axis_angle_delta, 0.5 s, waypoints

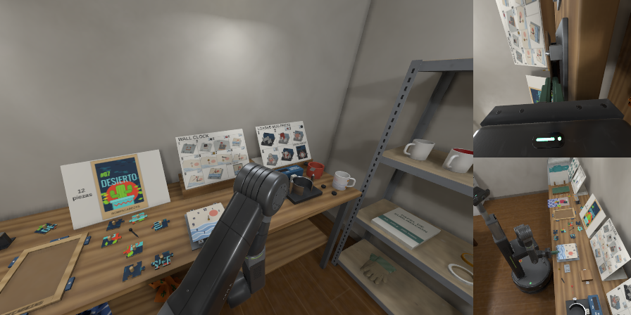R 283 -381 28, 90 -43 0, 0 0 -100, 2. Base. Camera -110 -72 633, 59 -68 -44, -76 -65 0

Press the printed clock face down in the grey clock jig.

position: 0.0 0.1 0.0; gripper: 1.3
